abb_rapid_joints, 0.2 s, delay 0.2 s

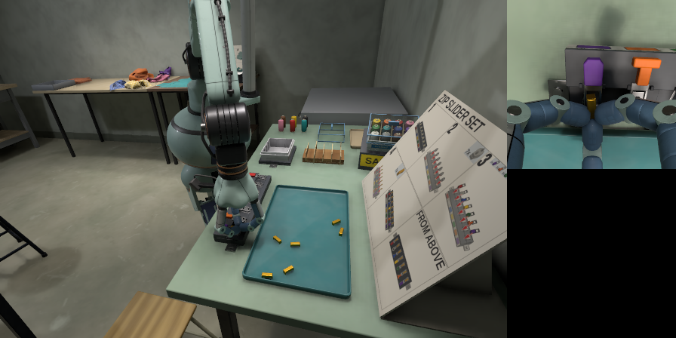R joints 22 42 100 4 32 -126, 460 -194 26, -1 -1 -100, -20 98 -1, 3, tips 0 -10 132, 10 6 133, -5 4 131. Torso joints 288. Base. Camera 878 -403 433, -75 46 -48, 56 82 -8
MoveAbsJ [21.5,42.5,99.5,3.8,31.7,-126.4], vmax, fine, tool0;
g_MoveTo 3.0;
Set_thumb [0.0,-10.2,131.8];
Set_index [10.2,5.9,132.7];
Set_middle [-5.3,4.0,131.3];
Set_torso [288.5];
Set_base [0.0,0.0,0.0];

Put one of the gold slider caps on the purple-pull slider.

MoveAbsJ [21.5,43.1,99.2,3.8,31.5,-126.4], vmax, fine, tool0;
g_MoveTo 0.0;
Set_thumb [0.0,-8.0,131.6];
Set_index [8.6,3.2,131.6];
Set_middle [-4.7,3.8,131.1];
Set_base [-0.1,0.1,0.0];
